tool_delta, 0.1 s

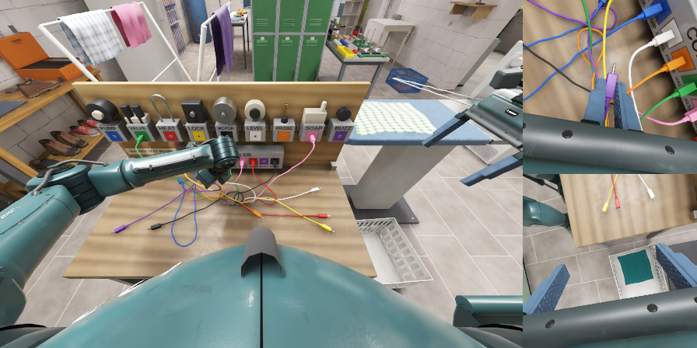R 403 261 272, -43 90 -3, -1 2 100, 110. L -172 461 378, -40 86 30, 59 -1 81, 12. Base. Head 0 49. Camera 577, 0 75 66, 100 0 0

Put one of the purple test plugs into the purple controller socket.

R500500500 L476534490490500515488 B500500500
